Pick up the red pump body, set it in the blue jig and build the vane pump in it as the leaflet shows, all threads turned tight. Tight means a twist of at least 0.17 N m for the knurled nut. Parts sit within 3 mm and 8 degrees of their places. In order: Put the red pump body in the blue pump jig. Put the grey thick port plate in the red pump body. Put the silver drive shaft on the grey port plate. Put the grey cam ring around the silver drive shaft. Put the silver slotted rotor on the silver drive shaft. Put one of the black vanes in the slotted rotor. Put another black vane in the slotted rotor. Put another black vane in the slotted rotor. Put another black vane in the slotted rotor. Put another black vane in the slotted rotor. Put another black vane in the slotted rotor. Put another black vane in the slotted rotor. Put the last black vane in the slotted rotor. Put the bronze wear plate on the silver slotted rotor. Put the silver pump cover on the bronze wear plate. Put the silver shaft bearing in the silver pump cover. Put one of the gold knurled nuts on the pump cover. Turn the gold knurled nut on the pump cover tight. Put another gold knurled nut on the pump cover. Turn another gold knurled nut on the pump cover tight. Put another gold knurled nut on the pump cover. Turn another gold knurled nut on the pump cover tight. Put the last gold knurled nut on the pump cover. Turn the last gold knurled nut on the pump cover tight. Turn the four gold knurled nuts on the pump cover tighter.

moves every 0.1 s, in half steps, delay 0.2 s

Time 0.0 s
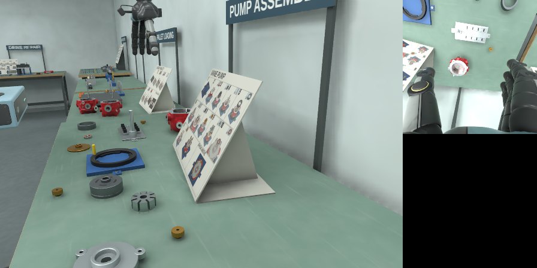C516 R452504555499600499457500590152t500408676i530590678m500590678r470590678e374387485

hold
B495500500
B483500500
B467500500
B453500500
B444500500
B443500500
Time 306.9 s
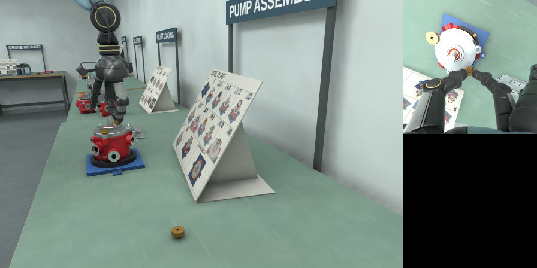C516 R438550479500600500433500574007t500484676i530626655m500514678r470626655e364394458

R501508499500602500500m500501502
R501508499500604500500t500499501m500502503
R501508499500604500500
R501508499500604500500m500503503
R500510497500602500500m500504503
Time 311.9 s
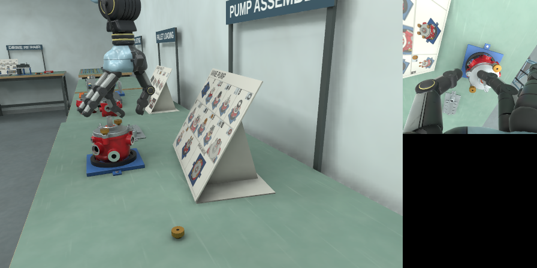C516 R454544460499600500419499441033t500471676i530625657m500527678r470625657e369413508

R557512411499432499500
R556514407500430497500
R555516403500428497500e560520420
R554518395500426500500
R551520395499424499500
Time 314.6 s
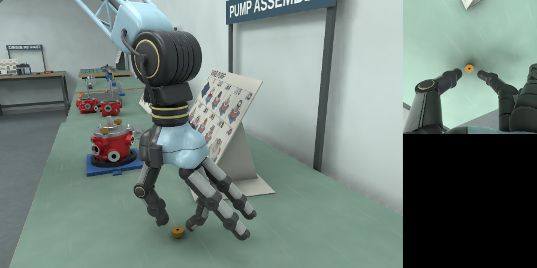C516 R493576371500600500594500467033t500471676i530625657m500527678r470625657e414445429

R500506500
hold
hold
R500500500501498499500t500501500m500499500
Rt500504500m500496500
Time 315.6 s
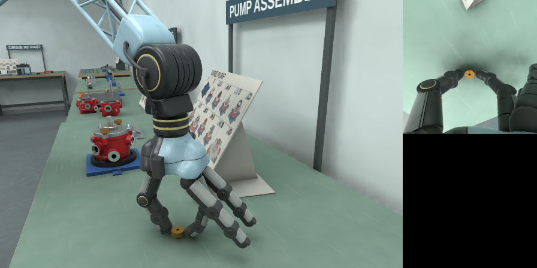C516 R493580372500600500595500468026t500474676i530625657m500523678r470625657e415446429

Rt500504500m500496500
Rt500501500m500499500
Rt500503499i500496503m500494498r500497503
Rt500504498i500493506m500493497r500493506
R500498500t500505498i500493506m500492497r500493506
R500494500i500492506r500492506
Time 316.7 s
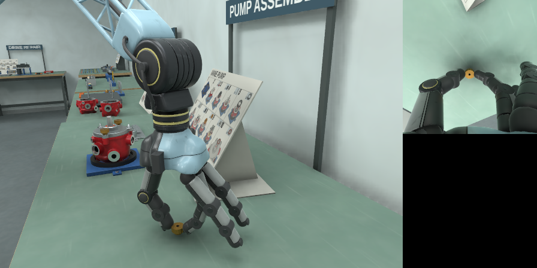C516 R493577372500600500595500468019t500478676i530611667m500519678r470612667e414445429

R500498500i500493504r500494503
Rr500494503
hold
R499488501
R493470507500498500500
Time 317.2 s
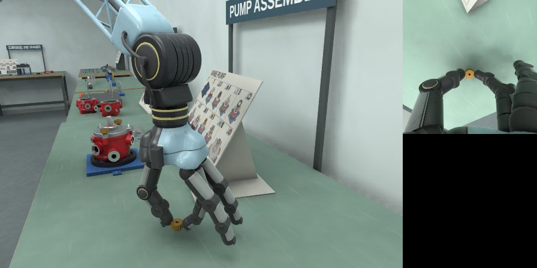C516 R493576372500600500595500468019t500478676i530601673m500519678r470602673e414444429

R479448519500486500500
R460436539499470501500
R447434555499454501500
R444440563500442500500
R445450565501434501500
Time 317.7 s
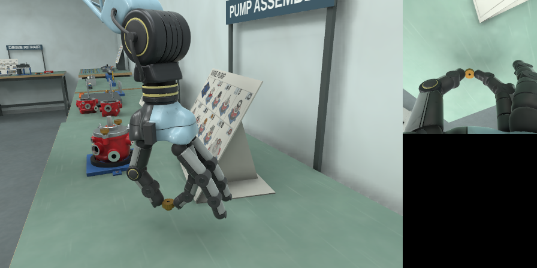C516 R487566377500600500598500481019t500478676i530601674m500519678r470601673e409435432

R445456565500432503500e444432521
R448460571500432503500e443438524
R449462575500432503500
R450466577500434503500
R452468578501434501500
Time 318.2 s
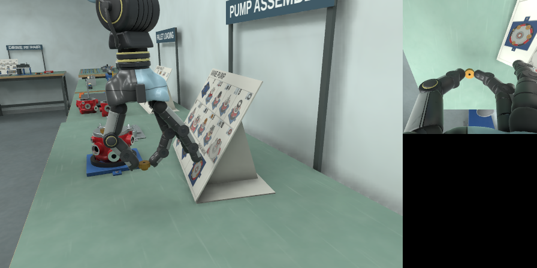C516 R474554394501600500593499538019t500478676i530601674m500519678r470601673e393416437

R454470581501432501500
R457472581500432500500
R460474584499432501500
R461476586500434503500
R464478586501434501500
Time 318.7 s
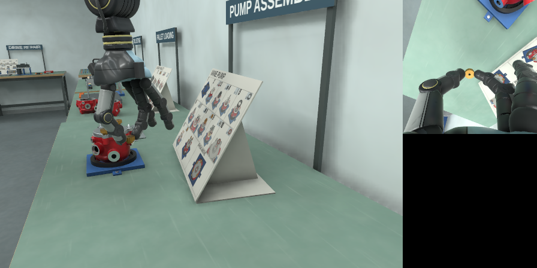C516 R462546414501600500555499584019t500478676i530601674m500519678r470600673e378403441

R467482586501434501500
R470482589500434500500
R472484592500434500500
R474488593500432500500
R476490594501432501500
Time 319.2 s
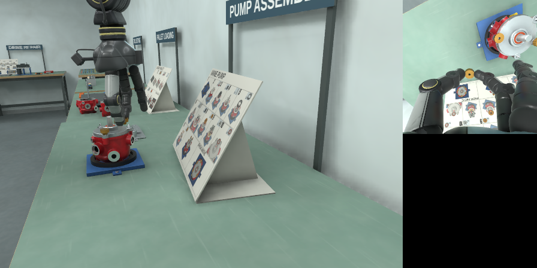C516 R454541436501600500499500600019t500478676i530601674m500519678r470600673e367396445

R479498597501436501500
R484504603500442500500
R488514594500454500500
R492522575501472501500
R496526547501486501500
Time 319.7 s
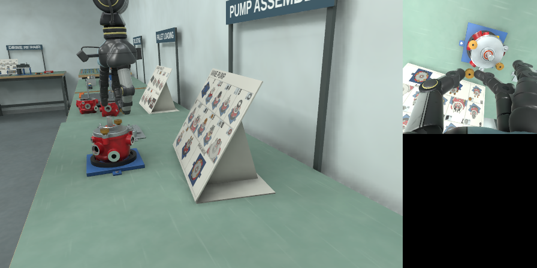C516 R449540461501600500446500584019t500478676i530601674m500519678r470600673e363394449

R499522523
R500514508
hold
hold
hold
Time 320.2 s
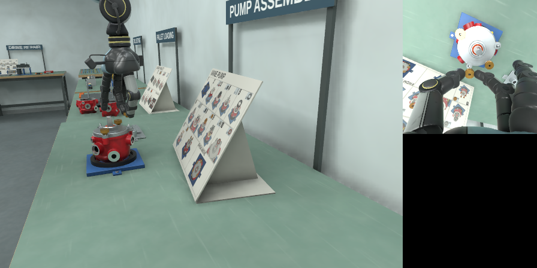C516 R448545470500600500438500578019t500478676i530601674m500519678r470600673e366395452

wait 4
R500508500
R500516500
R500520503499500499500
R500518503
R499518501
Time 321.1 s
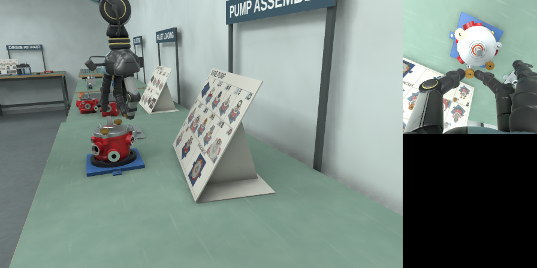C516 R448546470500600501438499578019t500478676i530601674m500519678r470600673e367396452

R499520499
R501520499
R500516500
hold
hold
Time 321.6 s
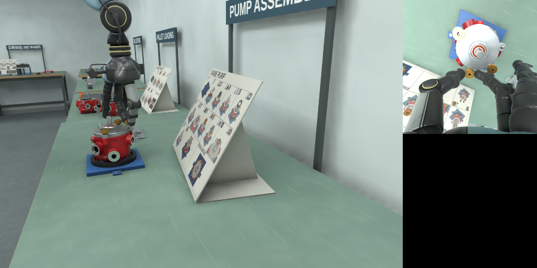C516 R448551470500600500438500578019t500478676i530601674m500519678r470600673e370398452

hold
R501502501500516500500t500506498m500492497
R500500503501534501500t500509497i500498501m500488496r500498501
R500500503501564501500i500496502r500496502
R501500501500586500500i500495502m500488496r500496502e496500538
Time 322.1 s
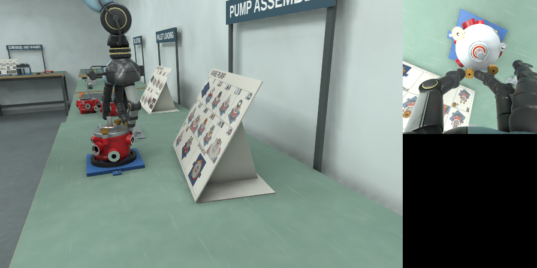C516 R448552470501600500441500580018t500478675i530601674m500519678r470600673e371398453

R501500501500600500500r500496502
R501500501500602500500
R500500500501602501500
R500500500500600500500
R500500500500600500500
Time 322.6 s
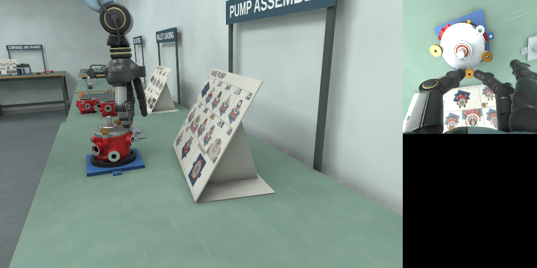C516 R448552470500600500509500600017t500478675i530595676m500519677r470596676e370398461

R500500500501600499500
R500502500501600499500
R500500500500602500500e496506544
R500500500501604501500
R499502501501606501500
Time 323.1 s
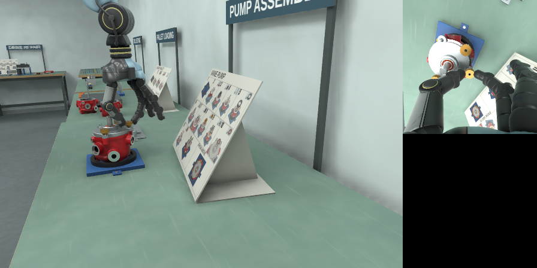C516 R448552470501600500583499555018t500478675i530595676m500519678r470595676e369398469

R500502500501606499500
R500502500500606500500
R500502500500606500500
R500502500500604500500e494512553
R499500501500604500500
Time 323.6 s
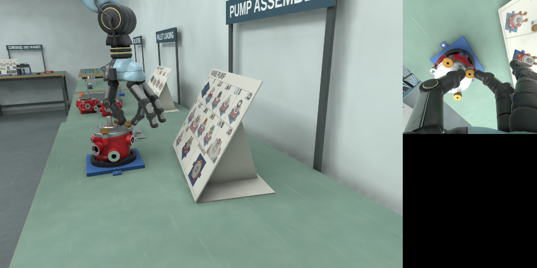C516 R449552470500600500594500466017t500479675i530595676m500519678r470595676e368400480

R499500501500606500500
R497502500500606500500
R499502501500602500500
R499502501500570500500
R499500501500532500500
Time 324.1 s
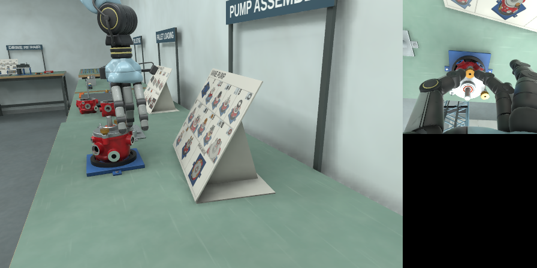C516 R449552470500600500529500404017t500479675i530595676m500520678r470595676e367404492

hold
hold
R499500501500496500500t500506498i500499500m500488496
R499498501500492500500t500502499m500495498
R499492501500482500500t500499500i500501500m500500501
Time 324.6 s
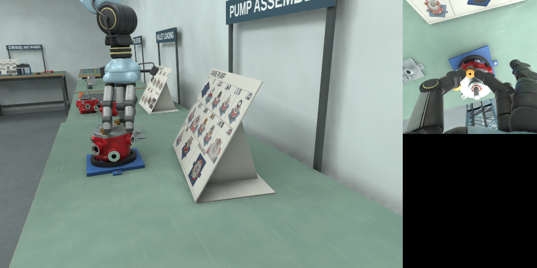C516 R449552470500600500496500400017t500479675i530595676m500520678r470595676e367405497

R499484501500470500500i500501500m500501500
R500478500500456500500t500499500
R500480497500450500500t500498500m500501499
R500488497500464500500t500496501i500513493m500504500r500513493
R500494500t500496500i500517491r500520489
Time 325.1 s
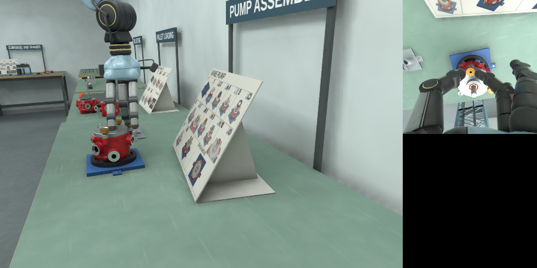C516 R448549470500600500516500401019t500479675i530596676m500521678r470595676e365403493

Ri500517490r500520488
Rt500497500i500516489m500501500r500516489
Ri500513490r500511491
Rt500509500i500511491m500492500r500510491
Ri500507494
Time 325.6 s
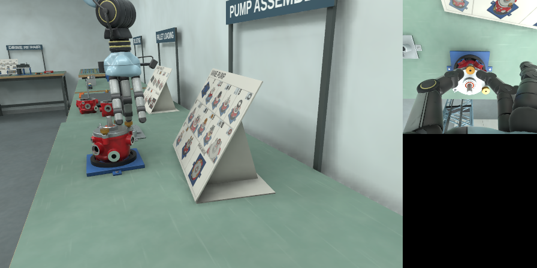C516 R448548470500600500531500405027t500474675i530614665m500524678r470616664e364401491

Ri500504496m500491500
hold
hold
Rt500501501
hold
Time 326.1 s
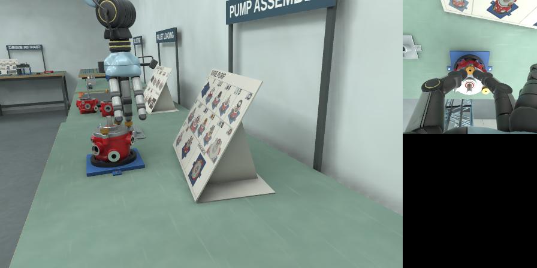C516 R448548470500600500531500405010t500483675i530625656m500516678r470626655e364401491

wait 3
R500504500499460501500
R501508499499418501500
R501508499500396500500
R500502497500396500500
R500498500499398499500e501490462
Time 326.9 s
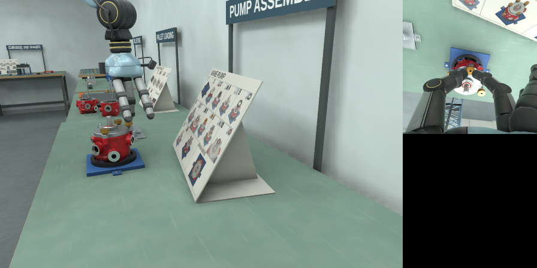C516 R448549470500600500555500417008t500483676i530626655m500515678r470626655e365401488

R500498500500398500500
R499500501500398500500
R500500500500398500500
R500500500500398500500
R500500500500398500500
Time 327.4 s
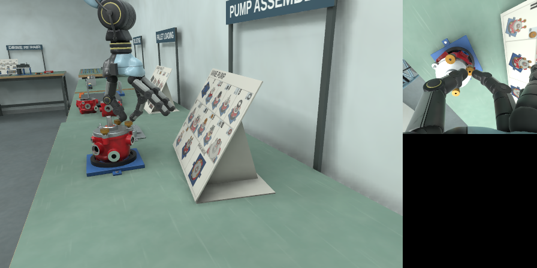C516 R449549470500600500600500493008t500484676i530626655m500515678r470626655e366398477

R499500499500398500500
R499500499500398500500
R500500500500398500500
R500500500499398499500e503498473
R500498500499398499500
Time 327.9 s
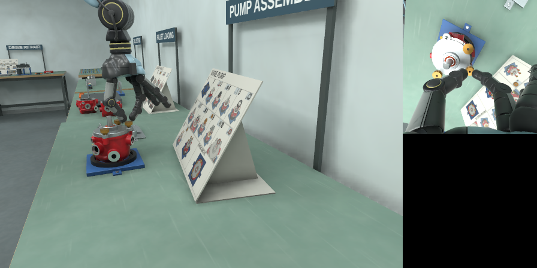C516 R448549470500600500566500575008t500484676i530626655m500515678r470626655e367397467

R499500501500398500500
R501500499499398501500
R500502497499398501500
R500504500500398500500
R499508501500420500500
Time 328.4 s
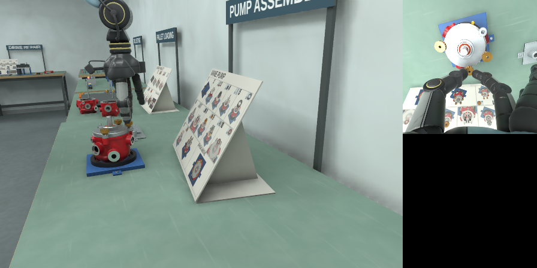C516 R448549470500600500482500598008t500484676i530626655m500515678r470626655e368397459

R500510500500492500500
R500508500500562500500
R500508500501598499500t500499499
R500508500501606499500
R500508500500608500500
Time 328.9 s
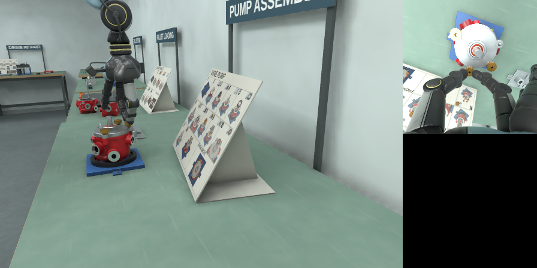C516 R448550470500600500451500587008t500483676i530626655m500514678r470626655e370397455

R500508500501608501500m500501502
R501506499501606501500e499506544
R500506497500606500500t500501501
R500506500500606500500m500501500
R500506500500608500500t500502501
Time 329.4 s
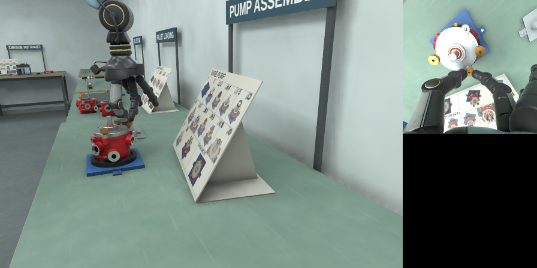C516 R448550470500600501539499592008t500483675i530626655m500514678r470626655e368397464

R499508499501608501500t500502501
R500506500500606500500t500502501m500501501
R500506500500606500500
R500506500500606500500t500501500m500500502
R500508500501606501500
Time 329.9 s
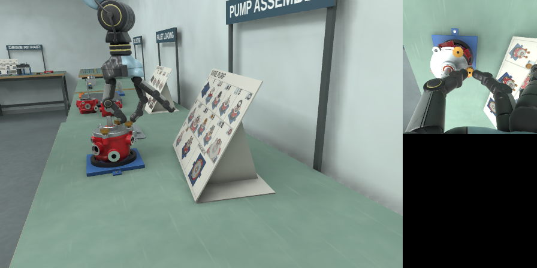C516 R448550470500600500597500525008t500484676i530626655m500515678r470626655e367398474

R500508500501606501500t500499499m500499500e501514552
R500508500500606500500t500498498
R500508500500606500500t500497498m500498499
R497506500500606500500t500497498
R497506500501608501500t500498499
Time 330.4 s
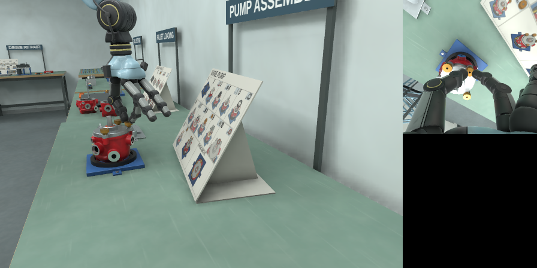C516 R449550470500600500579500438008t500484676i530626655m500515678r470626655e367401485

R497506503501608501500t500500501m500499501
R497506503501606501500t500501502
R497506503500606500500t500502501m500500502
R498506504500606500500t500503501e497530562
R498506504501606501500t500504501m500500502
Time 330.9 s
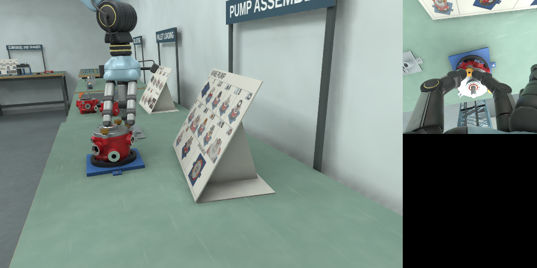C516 R449550469500600500498500400009t500481675i530626655m500514677r470626655e366405497

R500506503503606500500t500505501m500501502
R500506503501606499500t500505500
R498508504500606500500t500505499m500501501e501542564
R500508503501590501500t500504498m500501500e502542557
R500508503501554501500e504526534
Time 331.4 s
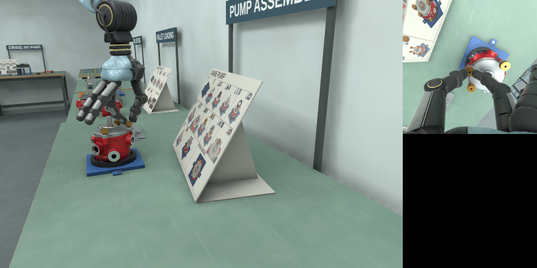C516 R448550469500600500419500441007t500484677i530626655m500515679r470626655e365412511

Re502510511
hold
hold
R499500501500460500500
R499494501500420500500
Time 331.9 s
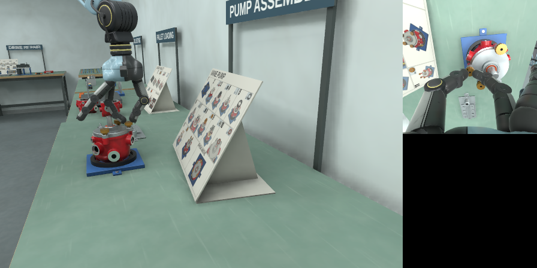C516 R448550469500600500402500478007t500485676i530626655m500515678r470626655e365417518

R500492500500398500500
R500496500500396500500t500495500m500498499
R501498501500396500500t500495500m500499499
R500498500499398499500t500496500e500472449
R500498500499398499500t500499500
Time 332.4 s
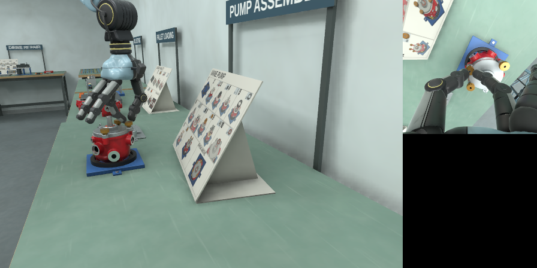C516 R448549470499600500434499424006t500487675i530626655m500516679r470626655e365410508

R499500501500396500500
R501498499500396500500
R501498499500398500500
R500500500500398500500
R500500500500398500500
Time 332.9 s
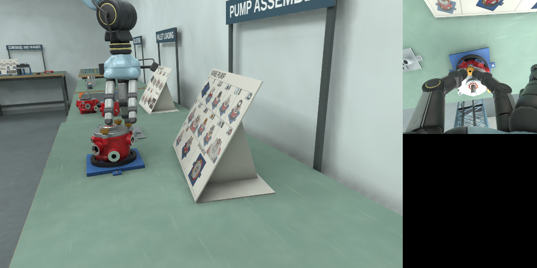C516 R448549470500600500521500402009t500483676i530626655m500515678r470626655e365403494

R500500500500398500500e502488460
R500498500500398500500
R499500501500396500500
R501500499500396500500
R499500499500398500500
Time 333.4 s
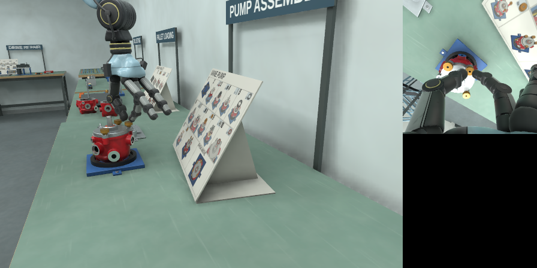C516 R448549470500600500590500456009t500483676i530626655m500515678r470626655e366400483

R500500500500398500500
R500500500500398500500
R500500500500398500500
R500500500499400499500
R499500501499400499500
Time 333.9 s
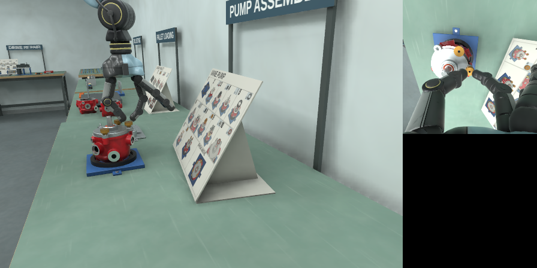C516 R449549470500600500589500545009t500483676i530626655m500515678r470626655e367398472

R500500500500402500500
R499500499499402501500e504498472
R500500500500402500500
R499500501500400500500
R500502497500402500500
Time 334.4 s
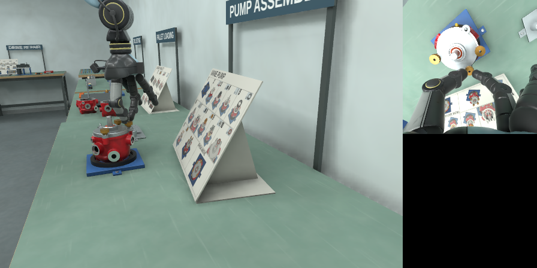C516 R448549470500600500522500598009t500483676i530626655m500515678r470626655e368397463

R500504497500402500500
R500506500500406500500
R500508500500464500500
R500508500500540500500
R501508501500590500500
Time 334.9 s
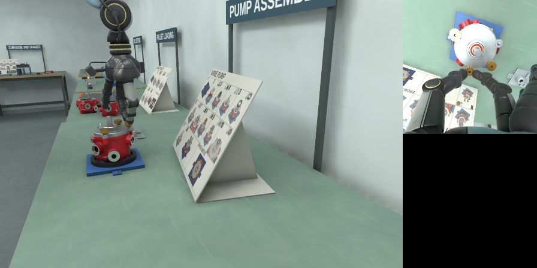C516 R448550470500600500439500579009t500483676i530626655m500515678r470626655e369397454

R501506501500604500500t500501501m500499501e497502545
R500506500500606500500
R500506500500606500500m500498502
R500506500500606500500t500502501m500497501
R500506500501606501500
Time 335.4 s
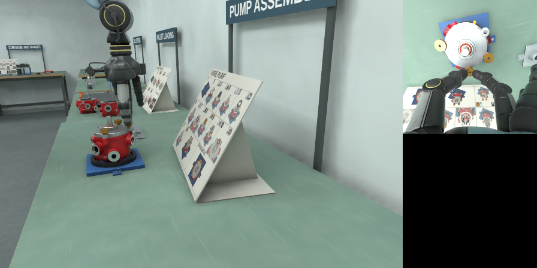C516 R448550470500600500496500600009t500483676i530626655m500515678r470626655e369397461

R500508500500608500500
R500508500500608500500
R500508500500606500500
R500508500500606500500
R500508500500606500500e499510547
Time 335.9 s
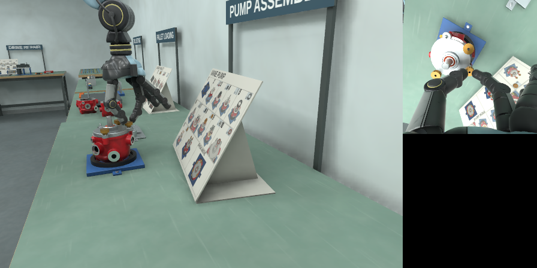C516 R449550470500600500577500563008t500484677i530626655m500515679r470626655e368398470

R500508500500606500500e499512549
R499508499503606500500e500512548
R499508499503606500500e499514547
R499508501500606500500e500514548
R499508501499606501500e499516549
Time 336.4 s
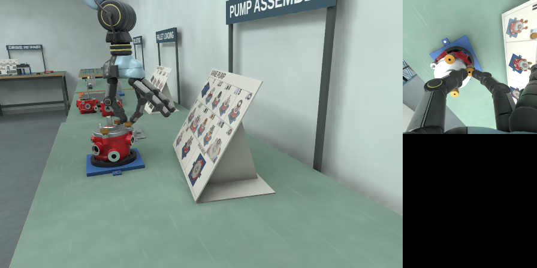C516 R449550470500600500597500477008t500484677i530626655m500515679r470626655e367400481

R499508501500606500500e500518551
R499508501500606500500e500522554
R499508501500606500500e501524555
R499508501501606501500e501526555
R499508501501606501500
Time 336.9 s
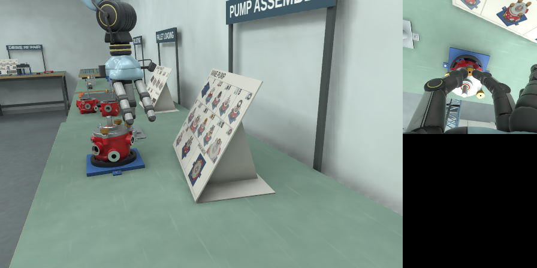C516 R449550469500600500541500409008t500484677i530626655m500515679r470626655e366403492

R499508501500606500500
R500508503500606500500
R500508503500606500500
R500508503503606500500
R500508503501604499500e501542561
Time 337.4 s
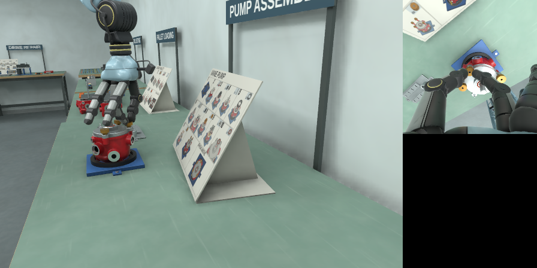C516 R448550469500600500453500412008t500484677i530626655m500515679r470626655e365409506

R500508503500600500500
R500508503500570500500
R500508503501534501500
hold
hold
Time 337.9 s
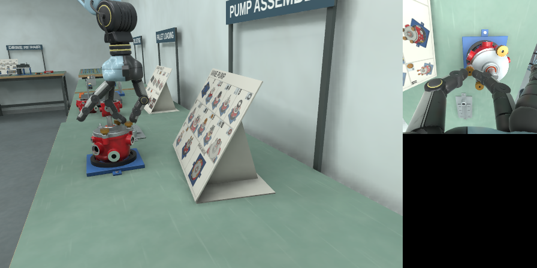C516 R448550470500600500403500475008t500484677i530626655m500515679r470626655e365418519

hold
R500502503500460500500
R500496503500420500500
R500494500500398500500
R501496499499396499500t500499498m500500498
